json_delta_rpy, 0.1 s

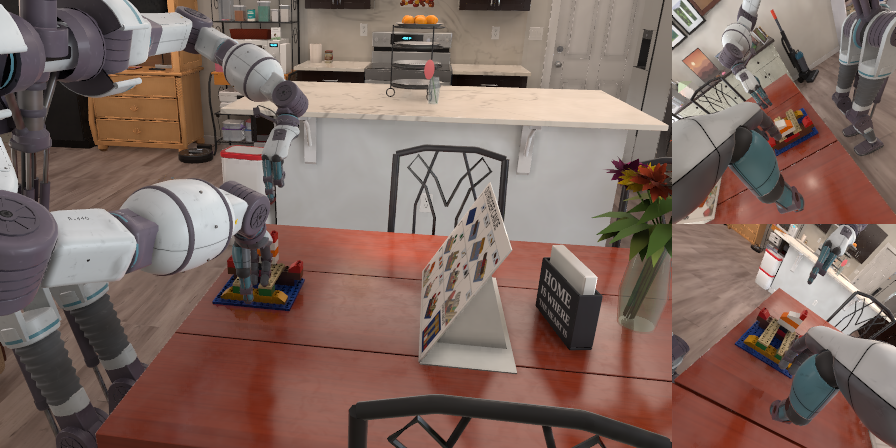R 444 42 880, 0 0 -100, -11 99 0, 58, tips 21 19 153, 34 97 154, 9 97 155. L 351 420 978, 0 0 -100, -14 99 0, 69, tips 21 3 153, 22 -118 155, 9 -55 92. Base. Camera 905 -961 1452, -25 90 -36, 96 27 1

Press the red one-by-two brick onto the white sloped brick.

{"done": true}
